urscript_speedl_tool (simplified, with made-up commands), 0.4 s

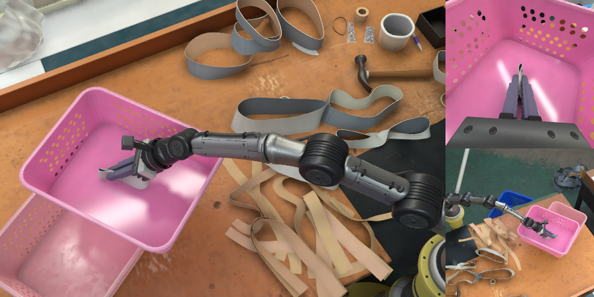R -279 1070 560, -76 64 6, 8 0 100, 6. Camera 1227, -2 86 50, 100 2 0

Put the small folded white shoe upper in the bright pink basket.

speedl(in_tool([0.000, 0.000, 0.000, 0.00, 0.00, 0.00]), a=5)
rq_move(76)
